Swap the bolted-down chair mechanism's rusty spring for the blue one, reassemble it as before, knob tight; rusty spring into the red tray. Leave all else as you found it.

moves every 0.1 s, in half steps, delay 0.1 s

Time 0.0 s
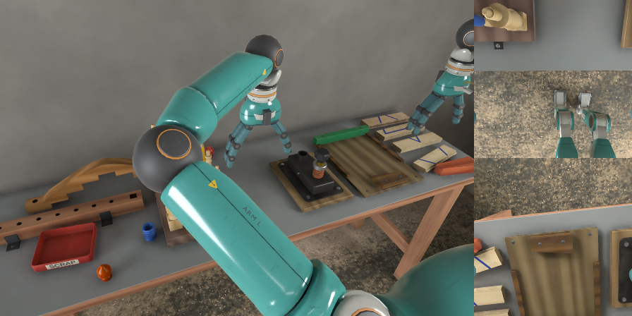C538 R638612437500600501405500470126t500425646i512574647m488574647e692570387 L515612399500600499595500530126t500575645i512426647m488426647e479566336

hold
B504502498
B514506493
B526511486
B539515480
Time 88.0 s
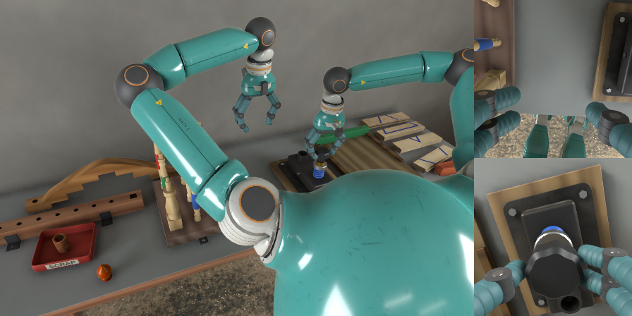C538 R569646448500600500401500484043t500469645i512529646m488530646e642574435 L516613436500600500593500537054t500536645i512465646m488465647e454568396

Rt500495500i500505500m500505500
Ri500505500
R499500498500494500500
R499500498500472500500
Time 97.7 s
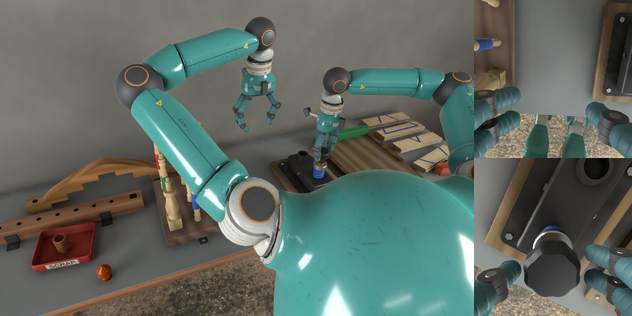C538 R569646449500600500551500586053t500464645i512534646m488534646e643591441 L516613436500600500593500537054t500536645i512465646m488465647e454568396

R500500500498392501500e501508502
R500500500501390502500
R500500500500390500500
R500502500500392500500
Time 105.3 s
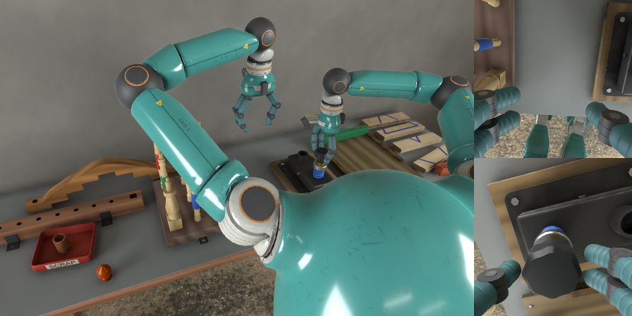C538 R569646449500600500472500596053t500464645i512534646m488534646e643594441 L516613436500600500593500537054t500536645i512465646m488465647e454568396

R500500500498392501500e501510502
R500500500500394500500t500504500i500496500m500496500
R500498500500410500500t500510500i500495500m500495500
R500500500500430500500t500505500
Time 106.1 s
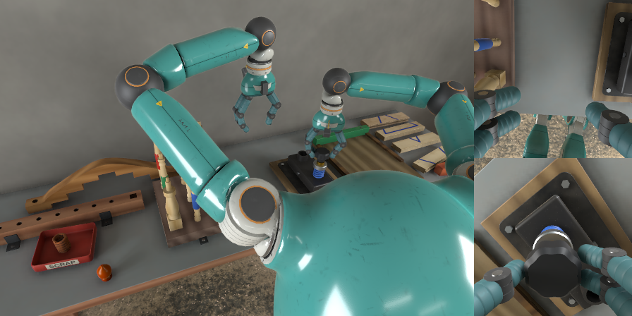C538 R568646449500600500403500523042t500468646i512528647m488528647e643598442 L516613436500600500593500537054t500536645i512465646m488465647e454569396

R500500500500506500500t500528491i500483495m500483495
R500500500500528500500t500535485i500476492m500475491e501488497
R500500500500556500500
R498500501500582500500t500532486i500476492
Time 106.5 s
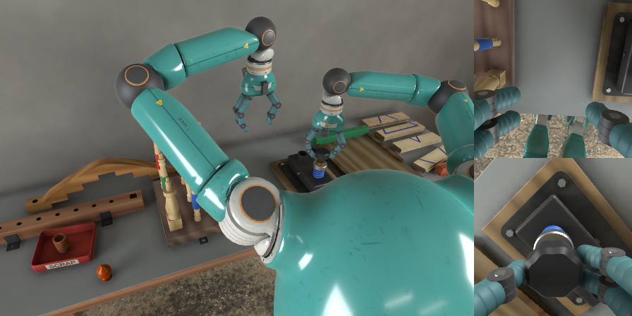C538 R569647448500600500410500543037t500472645i512527646m488526646e643596442 L516612436500600500593500537054t500536645i512465646m488465647e454568395

R500498500500600500500t500530488i500477493m500477493
R500498500502608499500t500529488i500478493m500478493
R501498502502610499500t500528489i500479493e503482497
R501498502500610500500m500479493
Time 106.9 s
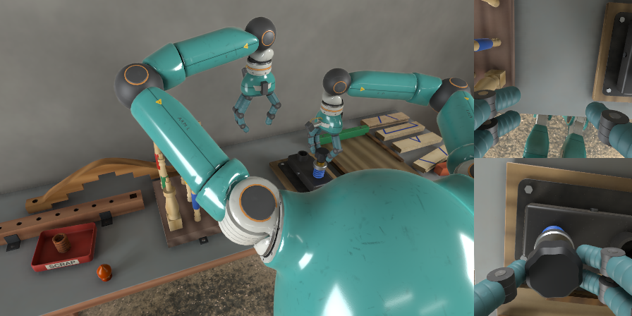C538 R569647448500600500467500595038t500472645i512527646m488527646e643594441 L516613436500600500593500537054t500536645i512465646m488465647e454568396

R501498502500610500500t500527490i500480494
R501500502500608500500
R501500502502610499500
R501498502502610499500m500480494e500482496
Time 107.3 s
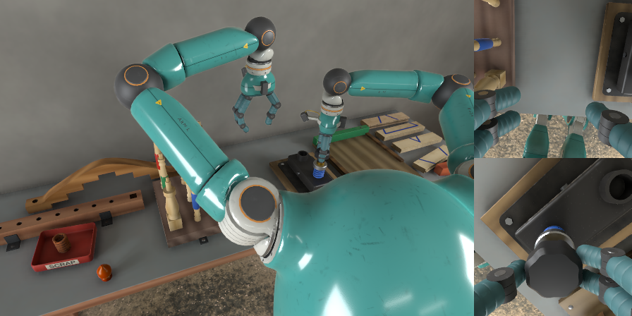C538 R569647448500600500538500593038t500472645i512527646m488527646e644593441 L516613436500600500593500537054t500536645i512465646m488465647e454568396

R501500502500610500500
R501500502500610500500
R503498501500610500500e502482495
R502500499499610498500
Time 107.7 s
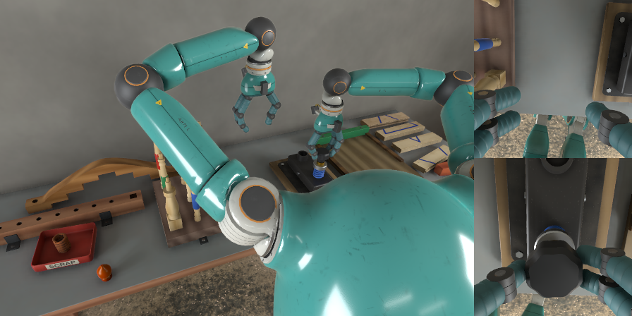C538 R568647448499600500594500534038t500472645i512527646m488527646e644590441 L516613436500600500593500537054t500536645i512465646m488465647e454568396

R502500499499610498500
R502500499500608500500
R502500499500608500500e500478494
R502500499499610498500
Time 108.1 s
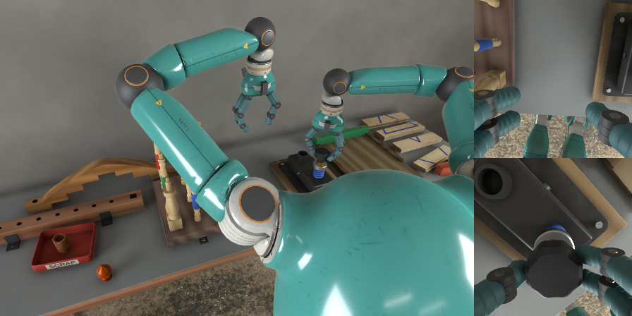C538 R568647448499600500583501445038t500472645i512527646m488527646e643585439 L516613436500600500593500537054t500536645i512465646m488465647e454568396

R502500499499608498500
R501500497500608500500
R501500497500610500500
R499500498499608498500e496482495
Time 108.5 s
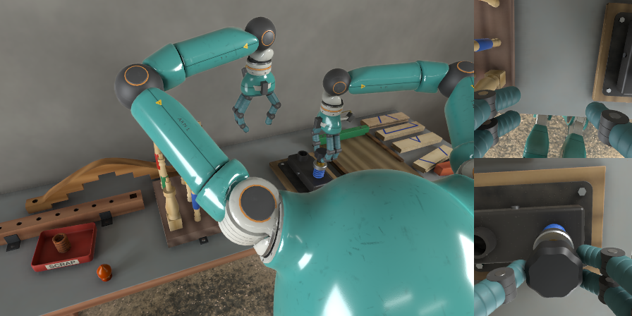C538 R568647449499600501525501403038t500472645i512527646m488527646e643583439 L516613436500600500593500537054t500536645i512465646m488465647e454568396

R499500498499608498500
R499500498500610500500
R499500498500608500500e495480493
R499500498500608500500
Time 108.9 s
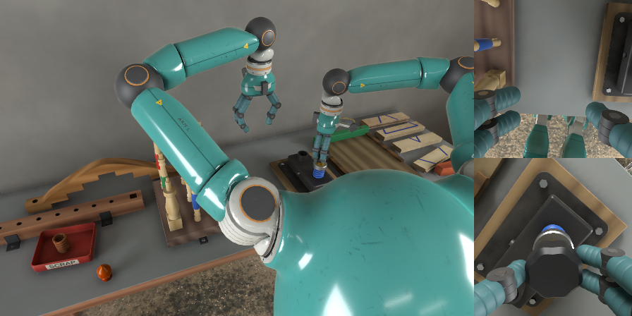C538 R569647449500600500438500421038t500472645i512527646m488527646e642578437 L516613436500600500593500537054t500536645i512465646m488465647e454568396

R499500498500606500500t500520494i500485496m500485496
R499500498500590500500t500507498i500495499m500495499
R497500499500570500500t500499500i500501500m500501500
R497500499500540500500t500498500i500502500m500502500
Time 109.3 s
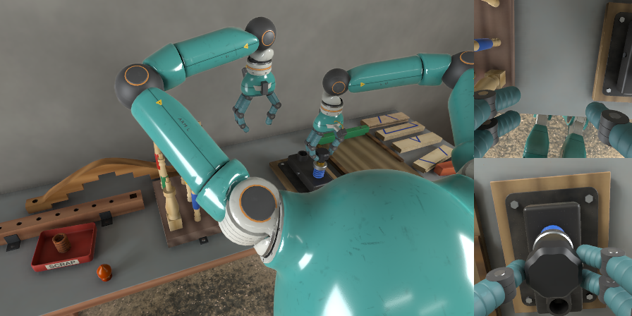C538 R569647449500600500404500472039t500471645i512527646m488527646e642576436 L516613436500600500593500537054t500536645i512465646m488465647e454568396

Rt500498500i500504500m500504500
R500500500t500497500i500505500m500505500
Rt500495500i500505500m500506500
Ri500504500
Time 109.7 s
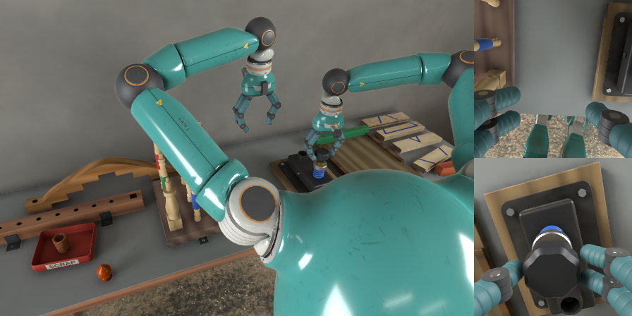C538 R568647449500600500401500484047t500467645i512531646m488531646e641575436 L516613436500600500593500537054t500536645i512465646m488465647e454568396

R500500500500496500500t500498500
R500500500500472500500e500500500
R500500500500444500500
R500500500500420500500
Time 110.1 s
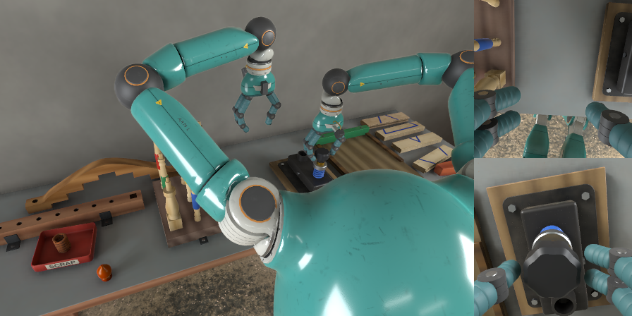C538 R568647448500600500407500463053t500464645i512534646m488534646e641576436 L516613436500600500593500537054t500536645i512465646m488465647e454568396

R500500500500400500500
R502500499498392501500e504514505
R502500499498392501500
R500500500500392500500
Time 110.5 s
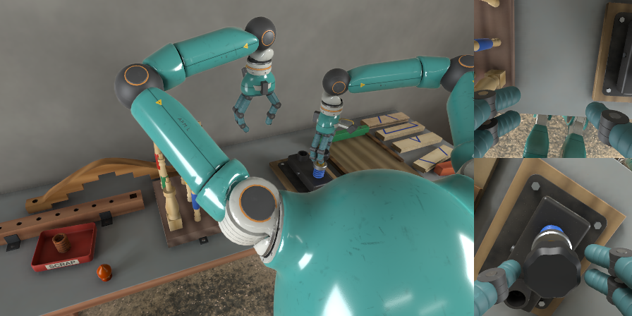C538 R569647448500600500452500413053t500464645i512534646m488534646e642579437 L516613436500600500593500537054t500536645i512465646m488465647e454568396

R500500500500390500500
R500500500500392500500
R500500500500392500500e502512504
R500500500500392500500
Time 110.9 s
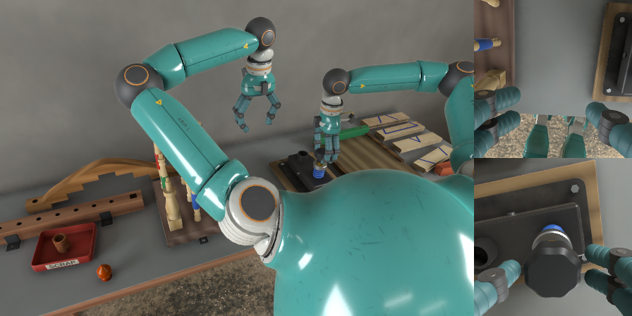C538 R569647448500600500542500409053t500464645i512534646m488534646e643583439 L516613436500600500593500537054t500536645i512465646m488465647e454568396

R500500500500392500500
R500500500498392501500
R500500500498390501500e501508502
R500500500501390502500
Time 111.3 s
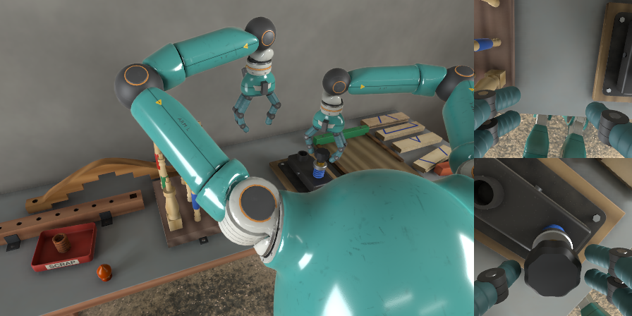C538 R569647448500600499595500469053t500464645i512534646m488534646e643586440 L516613436500600500593500537054t500536645i512465646m488465647e454568396

R500498500501392502500
R500500500500392500500
R500500500500392500500
R500500500500390500500
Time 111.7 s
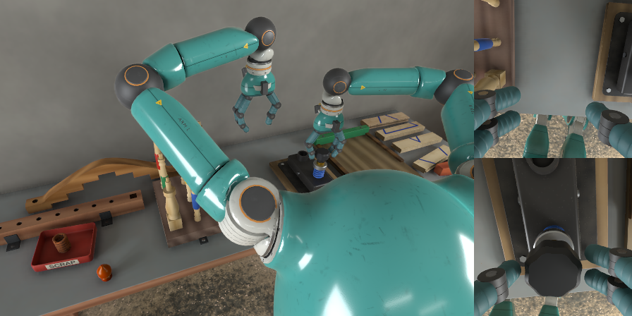C538 R569646448500600500587500549053t500464645i512534646m488534646e643590441 L516613436500600500593500537054t500536645i512465646m488465647e454568396

R500500500500392500500e499510503
R500500500500390500500
R500500500500390500500
R499502498498392501500e499510503
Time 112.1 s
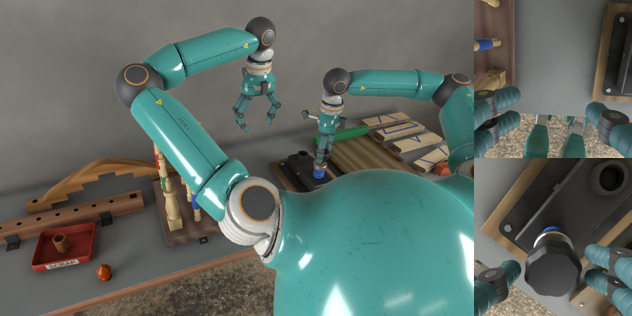C538 R569646448500600500522500597053t500464645i512534646m488534646e643593441 L516613436500600500593500537054t500536645i512465646m488465647e454568396

R500500500498392501500
R500500500500392500500
R500500500500392500500
R500500500500392500500e496506502
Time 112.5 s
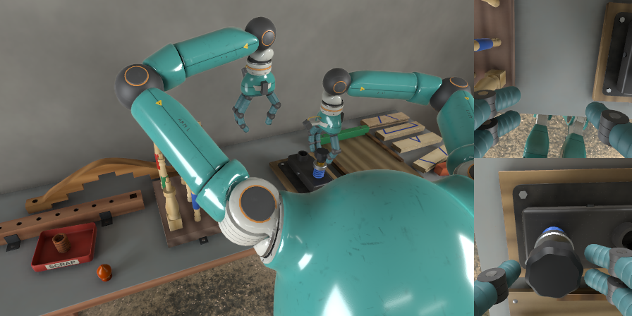C538 R569646448500600500444500583053t500464645i512534646m488534646e643596442 L516613436500600500593500537054t500536645i512465646m488465647e454568396

R500500500500394500500t500504500i500496500m500496500
R500500500500408500500t500505500i500495500m500495500
R500500500500430500500t500505500
R500498500500462500500t500505500i500495500m500495500
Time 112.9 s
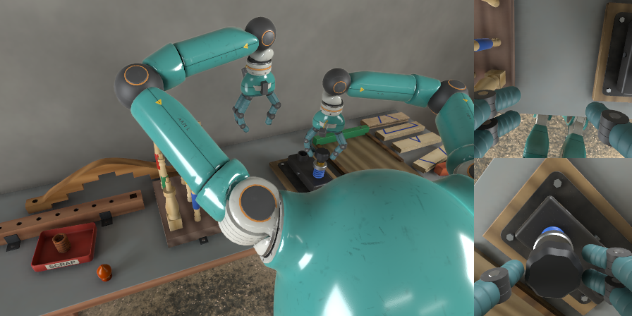C538 R569646448500600500406500533046t500468645i512531646m488531646e643597442 L516613436500600500593500537054t500536645i512465646m488465647e454568396

R500500500500488500500t500505500i500495500m500495500
Rt500499500m500495500
Rt500512497i500492498m500492498
R500500500500506500500t500525491i500483495m500483495
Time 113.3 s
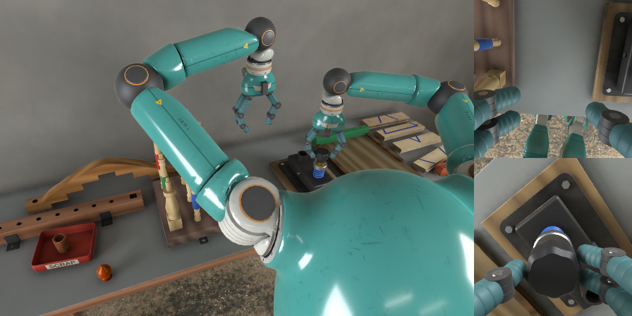C538 R569646448500600500403500523042t500469646i512527647m488528647e643598442 L516613436500600500593500537054t500536645i512465646m488465647e454568396

R502500499500528500500t500535484i500476491m500475491
R500500500500554500500t500533485i500477492
R500500500500582500500t500533485i500475491m500474491e499488498
R500500500500600500500t500533486
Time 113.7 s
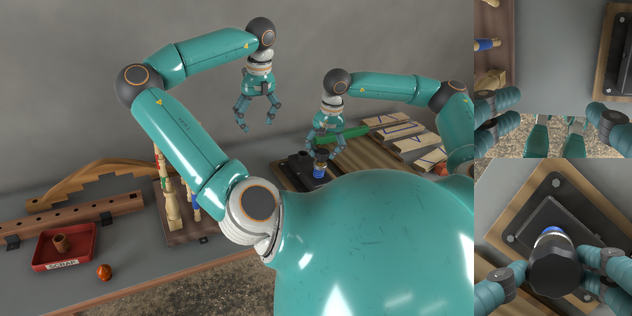C538 R569647448500600500413500550038t500472645i512526646m488527646e643597442 L516613436500600500593500537054t500536645i512465646m488465647e454568396

R500500500500606500500
R500500500499610498500e499486498
R502500499499610498500
R502500499500608500500
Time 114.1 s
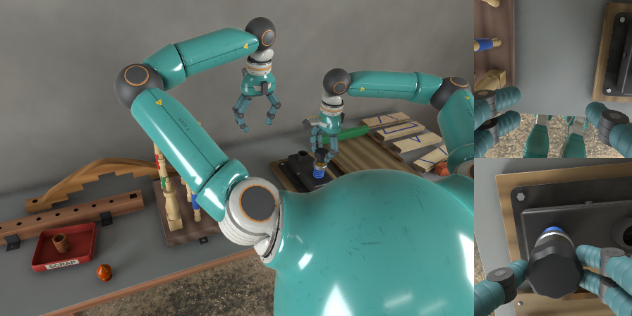C538 R569647448500600500477500597037t500472645i512526646m488527646e643594442 L516613436500600500593500537054t500536645i512465646m488465647e454568396

R502500499500608500500
R502500499500608500500e501484497
R502500499499610498500
R503500497499608498500
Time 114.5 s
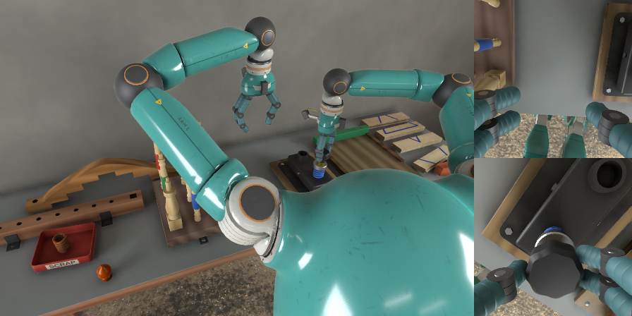C538 R568647448500600500564500577037t500472645i512526646m488527646e643591441 L516613436500600500593500537054t500536645i512465646m488465647e454568395

R503500497500608500500e502482495
R503500497500610500500
R503500497500608500500
R502500495500610500500
